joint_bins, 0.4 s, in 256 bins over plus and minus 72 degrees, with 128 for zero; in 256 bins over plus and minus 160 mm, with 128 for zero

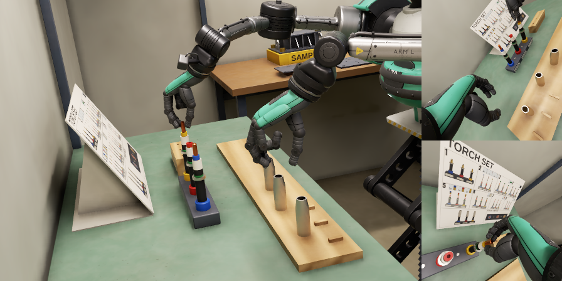R joints 110 13 -100 65 67 -91 93, 648 -85 168, 1 0 -100, 74 -67 1, 14, tips 15 33 124, 24 61 125, 6 62 126, -10 41 64, -22 40 59. L joints 125 74 -110 105 98 -58 1, 523 289 179, 0 1 -100, -87 50 1, 34, tips 15 -22 124, 24 -71 125, 6 -71 125, -10 -40 66, -21 -39 59. Torso joints 248. Base. Camera 775 1106 519, -15 -93 -32, -97 20 -12

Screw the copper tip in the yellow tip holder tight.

123 154 136 148 138 169 55 31 128 128 128 128 127 128 128 127 128 128 127 129 129 127 129 128 128 128 128 128 128 128 91 128 128 128 128 128 128 128 128 128 128 128 128 128 128 128 129 128 128 128
